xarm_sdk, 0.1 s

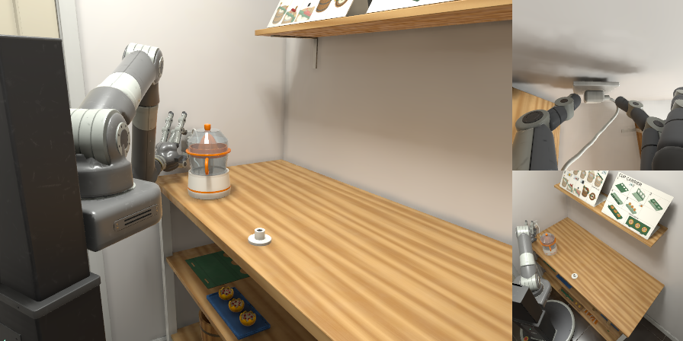R 727 339 129, 97 13 22, -22 2 98, 60, tips 0 -42 176, 30 123 158, 0 42 178, -30 123 158. Camera -437 -673 434, 83 49 -26, 51 -86 1
arm.set_servo_cartesian([726.7, 339.2, 128.9, 77.5, 2.6, 97.3])
arm.set_gripper_position(335)
arm.move_thumb(0.0, -41.6, 175.9)
arm.move_index(30.3, 123.3, 158.2)
arm.move_middle(0.0, 41.7, 178.3)
arm.move_ring(-30.3, 123.2, 157.8)

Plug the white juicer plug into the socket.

arm.set_servo_cartesian([693.3, 346.4, 132.8, 77.3, 2.6, 97.1])
arm.set_gripper_position(494)
arm.move_thumb(0.0, -57.6, 175.9)
arm.move_index(30.3, 124.3, 157.2)
arm.move_middle(0.0, 55.1, 177.9)
arm.move_ring(-30.3, 124.3, 156.6)
